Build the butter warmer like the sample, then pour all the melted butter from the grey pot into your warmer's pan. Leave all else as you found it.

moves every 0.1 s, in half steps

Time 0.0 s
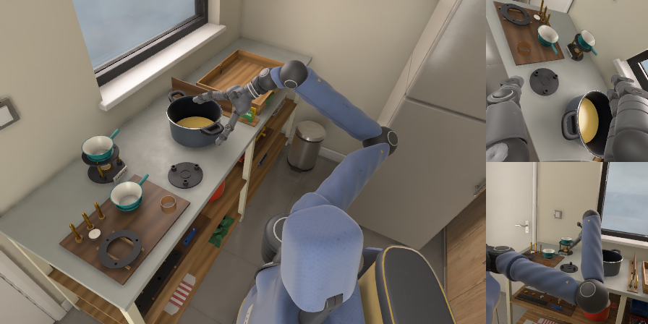C546 R483674467424563486451457576152t500408677i515590678m485590678e642673449

R499498497
R499496497
R499488497e500494500
R499480497e500484500
R497474497e501474498
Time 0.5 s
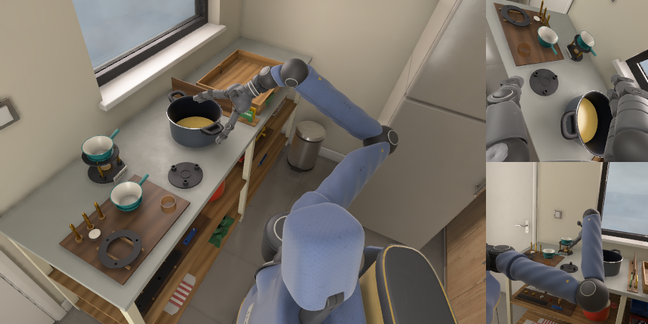C546 R483672467424563486451457576152t500408677i515590678m485590678e642671449

R497468497e501468498
R498458499e500464500
R498450499e499460502
R499450497e499458502
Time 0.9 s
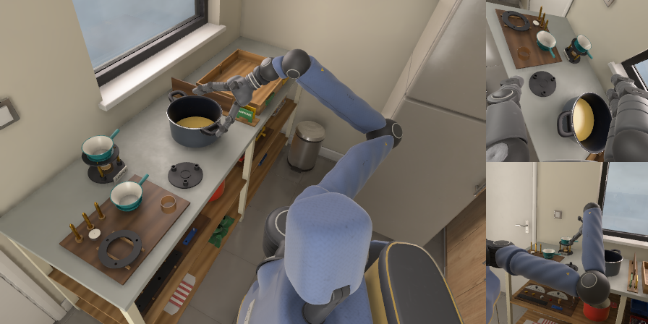C546 R483663467424563486451457576152t500408677i515590678m485590678e642663449

R499452497e500456500
R499454497e500458500
R499454497e500458500
R498452499e500456500
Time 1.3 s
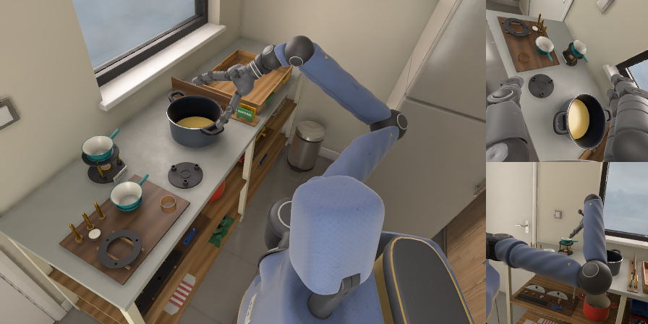C546 R483653467424563486451457576152t500408677i515590678m485590678e641653449

R496452499e500456500
R497460497e501462498
R499468497e503470499
R499460497e500466500
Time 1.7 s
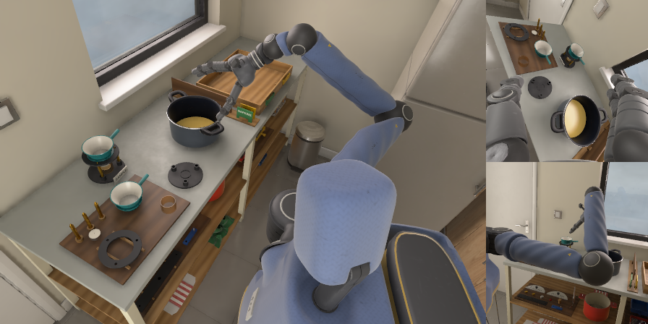C546 R483644467424563486451457576152t500408677i515590678m485590678e641644449

R499454497e500460500
R497456497e500458500
R497454497e500458500
R499456497e501458498
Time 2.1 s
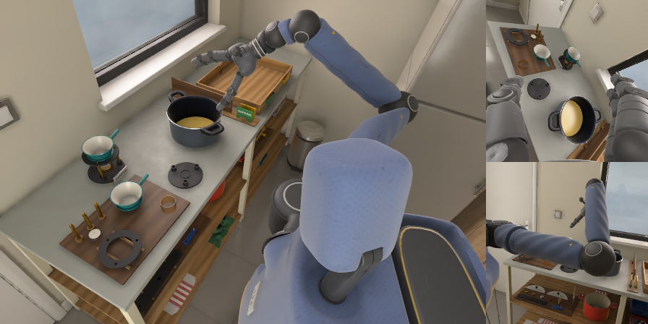C546 R483635467424563486451457576152t500408677i515590678m485590678e641634449

R499456497e501460498
R499462497e500466500
R497460497e500464500
R497460497e500462500
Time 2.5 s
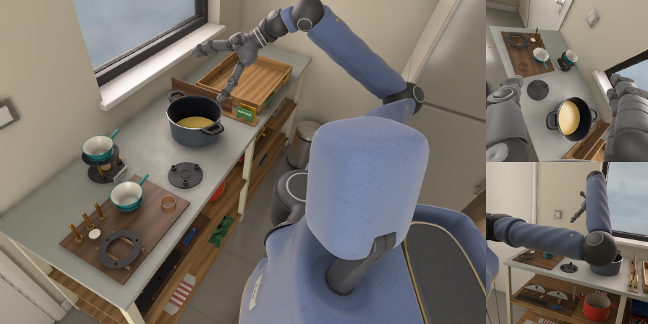C546 R483626467424563486451457576152t500408677i515590678m485590678e641626449

R499456497e500460500
R499454497e501458498
R497460497e501460498
R497460497e500464500
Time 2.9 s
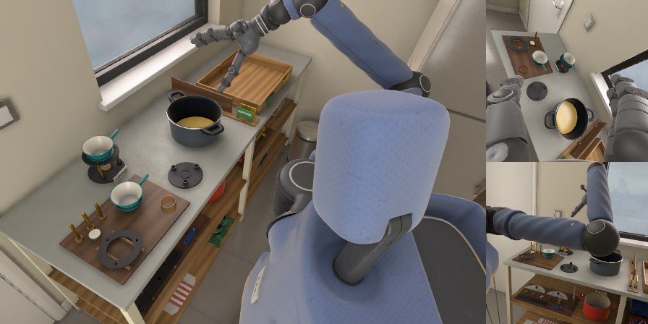C546 R483618467424563486451457576152t500408677i515590678m485590678e641617449

R498460499e500464500
R498458499e500460500
R497454497e500458500
R498454495e500458500
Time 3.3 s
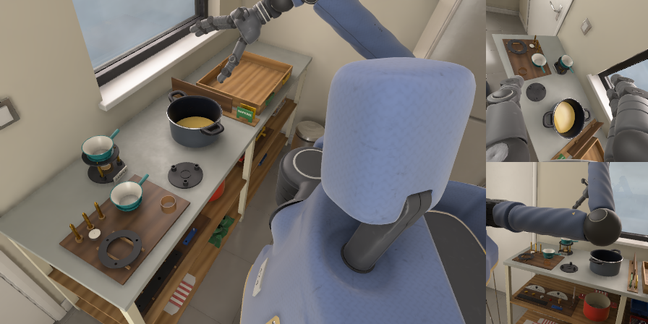C546 R483608467424563486451457576152t500408677i515590678m485590678e641607449

R499460497e503460499
R499464497e503462497
R497472497e503470497
R497480497e501480498
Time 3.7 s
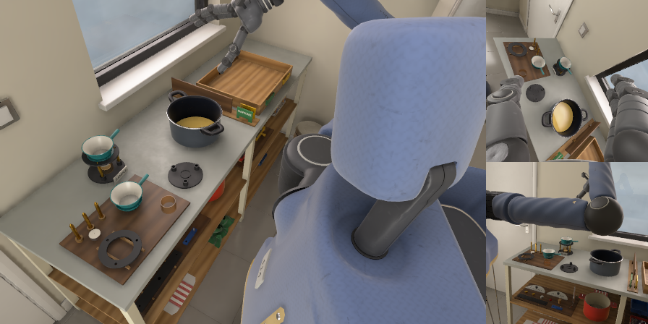C546 R483600467424563486451457576152t500408677i515590678m485590678e642599449

R499486497
hold
hold
hold
hold
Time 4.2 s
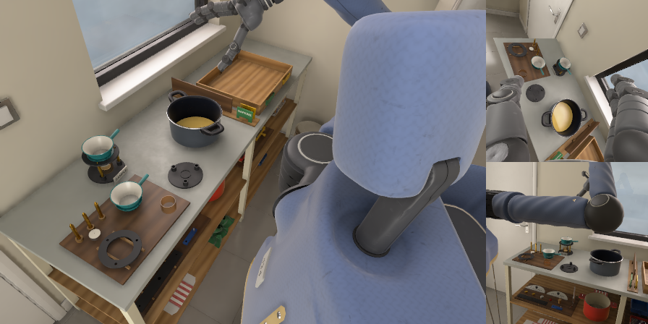C546 R483599467424563486451457576152t500408677i515590678m485590678e642598449

B499502493
B496507481
B492512467
B490516455
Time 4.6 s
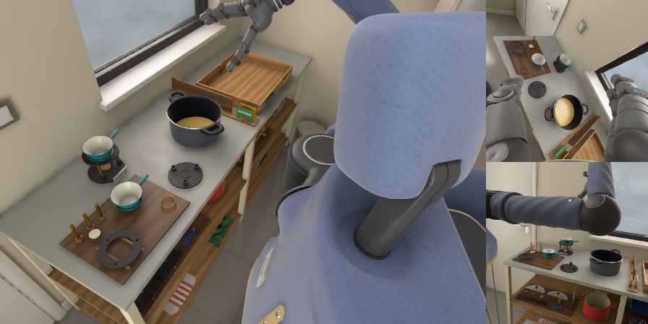C546 R494600468423563490455457578152t500408677i515590678m485590678e652598441

B488520444
B486523435
B486525430
B486525429
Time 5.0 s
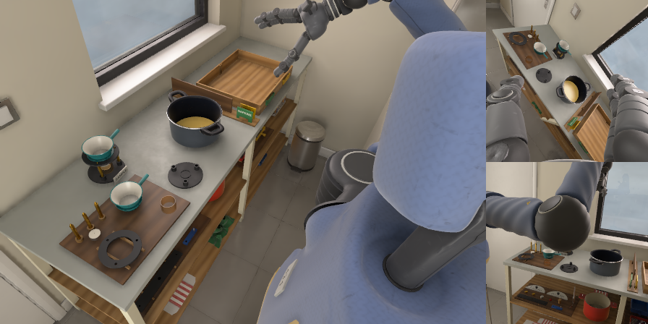C546 R534599465422563505471457585152t500408677i515590678m485590678e684598409

B485525429
B486524434
B488521441
B489517451
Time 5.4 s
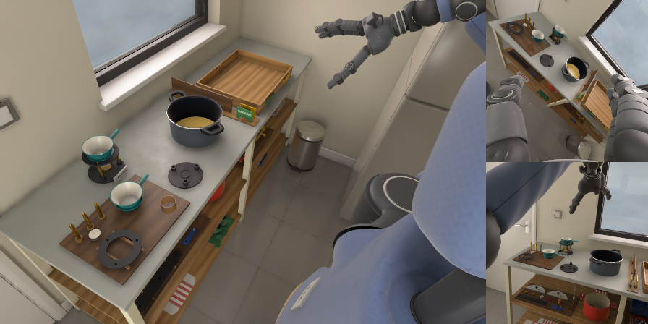C546 R575599454425563521489457589152t500408677i515590678m485590678e710598370

R492500503 B492512464
B495508477
hold
hold
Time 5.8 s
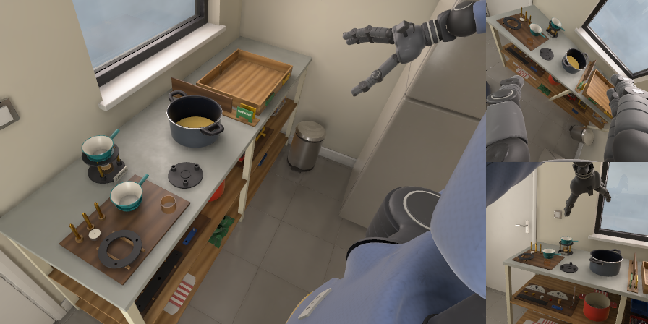C546 R590599449427563526495457590152t500408677i515590678m485590678e718598354

hold
hold
hold
R498496495516486493500t500505500i500495500m500495500
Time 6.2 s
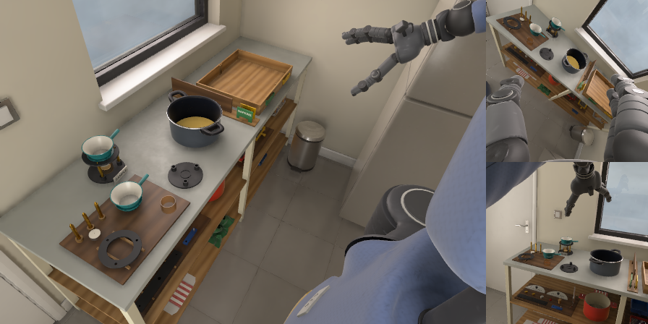C546 R589599449427563526495457590152t500408677i515590678m485590678e718598354

R496498499534470485500t500512500i500488500m500488500
R496498500549458480500t500511500i500489500m500489500
R496498500559450476500t500510499i500490499m500490499
R496500499566444474500t500507499i500490499m500490499
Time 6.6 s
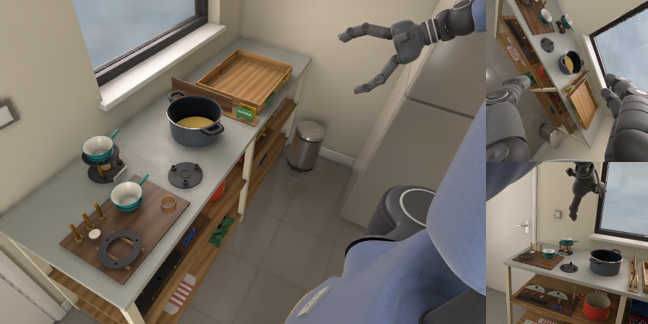C546 R589599449427563526464432564133t500421677i515577678m485577678e718594352

R496498499566442474500t500506500i500489500m500489500
R498498499566442474500t500506500i500488500m500488500
R498498499567442473500t500507500i500488500m500488500
R496498499569442473500t500508500i500488500m500488500
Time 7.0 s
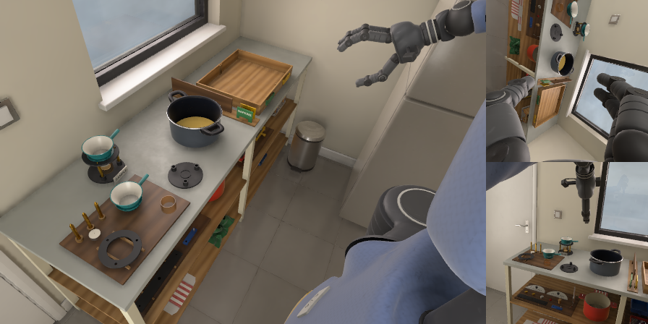C546 R589599449427563526435424500110t500430677i515562678m485562678e718590348

R494496498566444474500t500508500i500488500m500488500
R496496499566444474500t500508500i500488500m500488500
R496498499566444474500t500509500i500488500m500488500e498484488
R496498499563446476500t500509500i500488500m500488500
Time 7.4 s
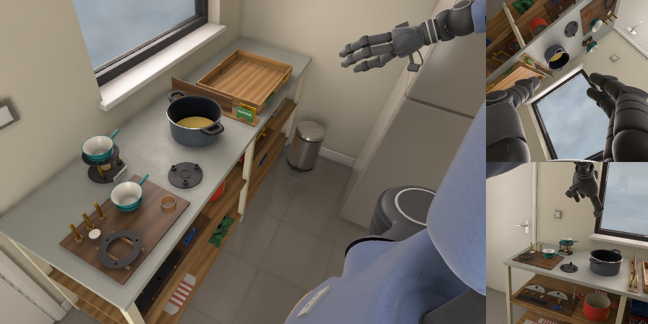C546 R589599449427563526437453438086t500440677i515548678m485548678e718585344

R496498499554454478500t500510500i500488500m500488500
R494500498542462480500t500509500i500495500m500495500
R486512497530468484500t500511500i500495500m500495500
R474526496519472484500t500512500i500496500m500496500
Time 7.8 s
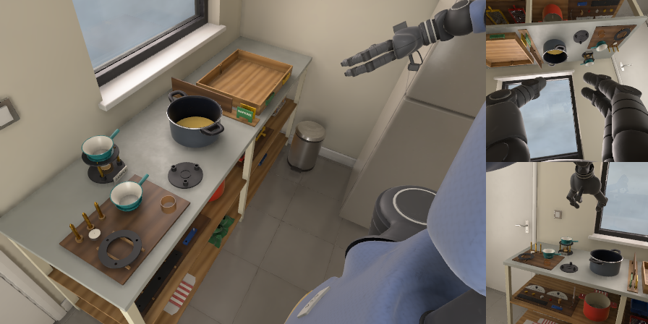C546 R588600449427564525457486411064t500452677i515538678m485538678e718580343

R461542495515474484500t500512500
R449556493515474484500t500503499i500496499m500496499
R440568489517474485500t500511497i500489498m500489498
R433576489517474485500t500504500i500497500m500497500
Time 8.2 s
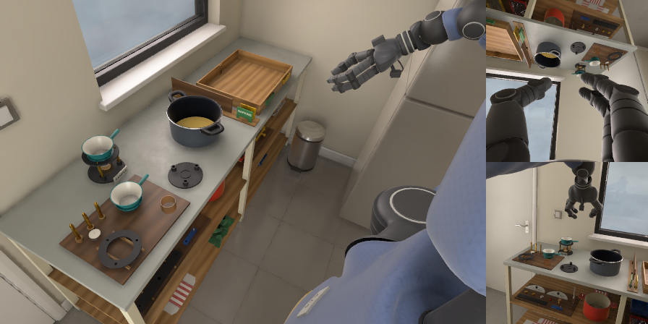C546 R578613447431570519476502403047t500462676i515532677m485532677e715576351

R430580487516474487500t500512498i500493499m500493499
R428580487516472487500t500498501i500506501m500506501e478504571
R429578485516472487500e472504577
R429576485514472486500i500506501m500506501e468502582
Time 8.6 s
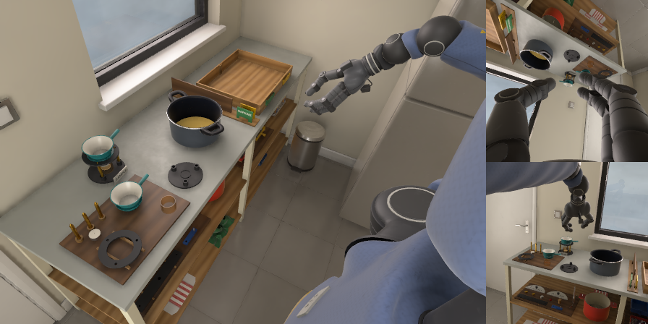C546 R563631444434574513498515401043t500466676i515532678m485532678e709576367

R427576484516472487500e464506585
R425576483516472487500
R427574484515472489500
R425574483515470489500
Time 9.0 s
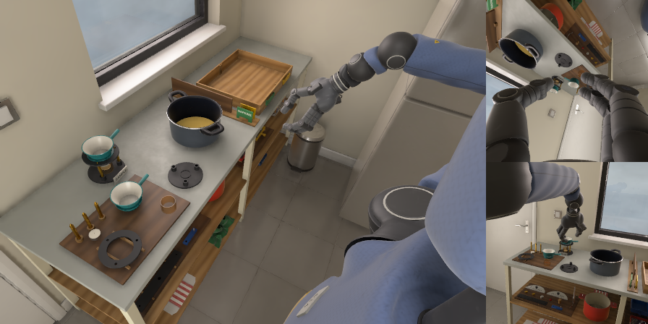C546 R550647441439579508519525405047t500465676i515534678m485534678e700578387

R423572483515470489500
R423570483515472489500
R422568480515472489500
R421564477515470489500
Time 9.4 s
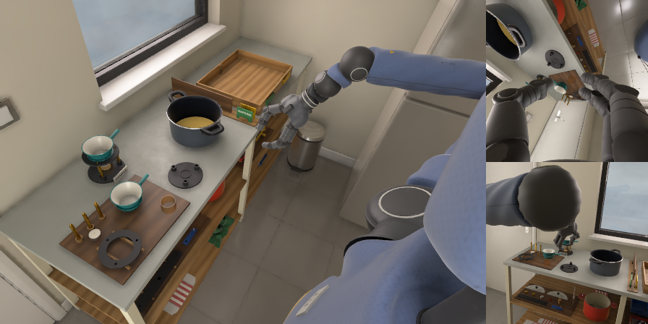C546 R531666436444583504545533417047t500465676i515534678m485534678e684587410

R421562477515470489500
R421558477514470491500
R421554477514472491500
R422550475514472491500
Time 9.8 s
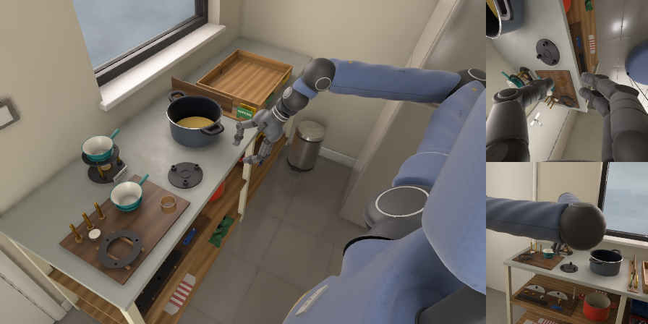C546 R513680432450587500565538434047t500465676i515534678m485534678e664605430

R422548475513472490500
R420546475513472490500
R417542471513472490500e386576554
R415538471513472490500e383568546
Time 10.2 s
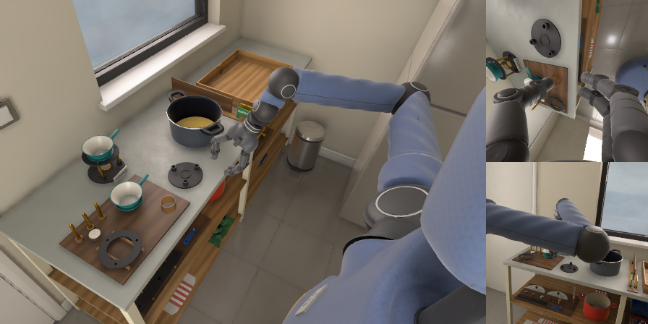C546 R496691426456590497580538454047t500464676i515534678m485534678e638625443

R413534470513472490500
R413534466513470490500
R411530465512470492500
R411526465512470492500e372536518
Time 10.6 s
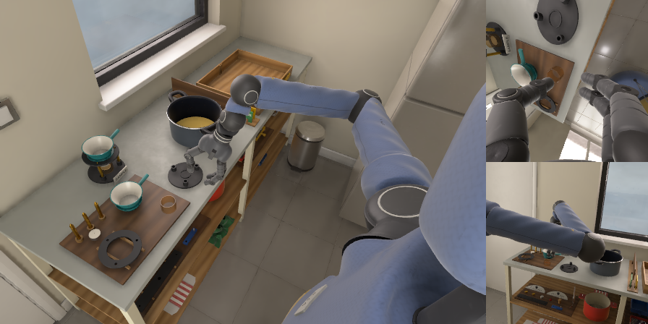C546 R476699419463593496591535477047t500464676i515534678m485534678e609639450

R411522463512470492500e375504517
R407516459512470492500e378482516
R403514457512468492500e369470511
R402510455511466489500e367466505
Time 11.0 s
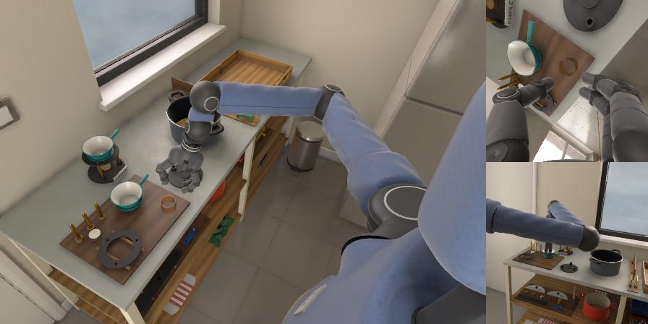C546 R456704410470595496595530503047t500464676i515534678m485534678e579636453

R402506455511466489500e365460498
R402502453510466491500e366454490
R403500451508466490500e373438484
R402496448508466490500e371416477
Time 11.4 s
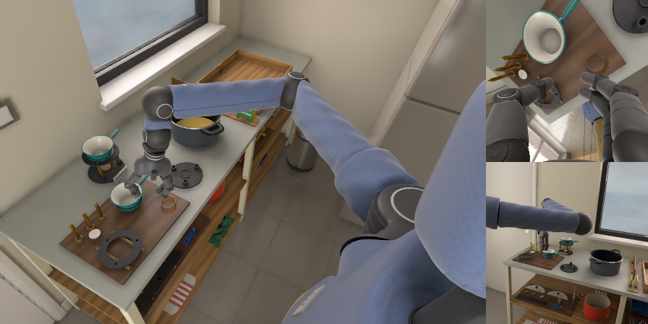C546 R434706400480598495593521531047t500464676i515534678m485534678e548625450

R402492448508466490500
R405492447508466490500
R405490447507466492500
R408490449508466490500
